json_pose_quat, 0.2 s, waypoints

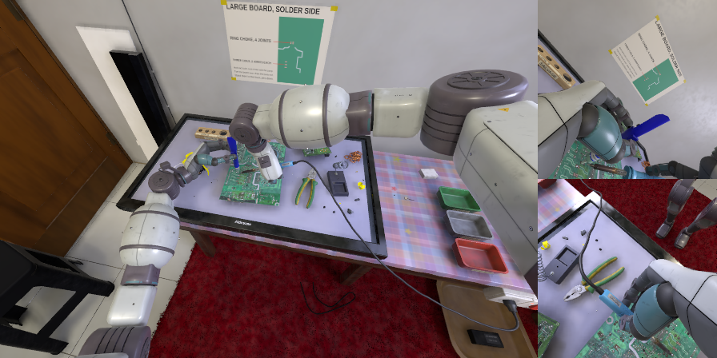R 754 -28 730, 64 -18 -74, -76 -20 -61, 12, tips 21 42 153, 30 75 154, 5 74 154. L 789 136 765, 9 -100 1, -100 -9 -1, 23, tips 21 -36 153, 30 -82 155, 6 -77 154. Base. Head 0 52. Camera 231 -1 1315, 62 0 -78, 0 -100 0
{"right": {"position": [0.754, -0.028, 0.730], "rotation": [0.152, -0.705, 0.612, -0.324], "gripper": 0.012, "thumb": [0.021, 0.042, 0.153], "index": [0.030, 0.075, 0.154], "middle": [0.005, 0.074, 0.154]}, "left": {"position": [0.789, 0.136, 0.765], "rotation": [0.476, 0.519, -0.477, 0.526], "gripper": 0.023, "thumb": [0.021, -0.036, 0.153], "index": [0.030, -0.082, 0.155], "middle": [0.006, -0.077, 0.154]}, "base": [0.000, 0.000, 0.000], "head": [-0.001, 0.902]}

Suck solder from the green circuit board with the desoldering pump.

{"right": {"position": [0.754, -0.027, 0.730], "rotation": [0.153, -0.706, 0.611, -0.324], "gripper": 0.000, "thumb": [0.023, 0.071, 0.141], "index": [0.029, 0.057, 0.147], "middle": [0.006, 0.065, 0.150]}, "left": {"position": [0.789, 0.138, 0.765], "rotation": [0.479, 0.520, -0.476, 0.523], "gripper": 0.008, "thumb": [0.022, -0.039, 0.153], "index": [0.030, -0.080, 0.155]}}
